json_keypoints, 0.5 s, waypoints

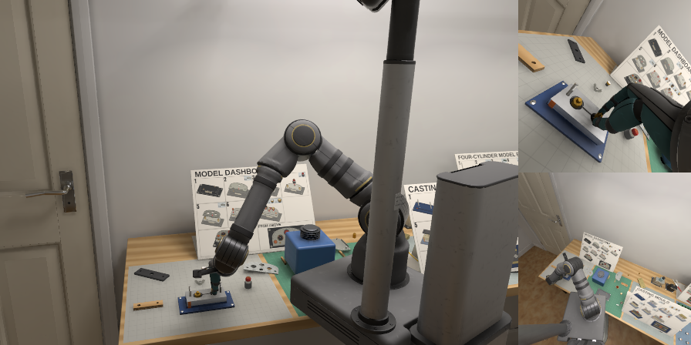R 351 301 862, 15 1 -99, 93 -34 14, 1, tips 13 30 105, 13 50 106, 5 38 56. Base. Camera -530 777 1472, 79 -55 -27, -57 -82 1
{"arm": {"points": [333.5, 300.3, 980.6, 341.1, 304.8, 860.4, 361.0, 297.5, 863.3], "thumb": [12.9, 29.6, 104.6], "index": [13.1, 49.8, 105.5], "middle": [5.2, 37.5, 55.5]}, "base": [0.0, 0.0, 0.000]}

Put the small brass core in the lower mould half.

{"arm": {"points": [334.8, 298.0, 983.6, 341.8, 303.7, 863.5, 360.5, 296.9, 865.9], "thumb": [12.5, 35.3, 102.7], "index": [14.2, 43.1, 103.1], "middle": [5.2, 37.5, 54.5]}}
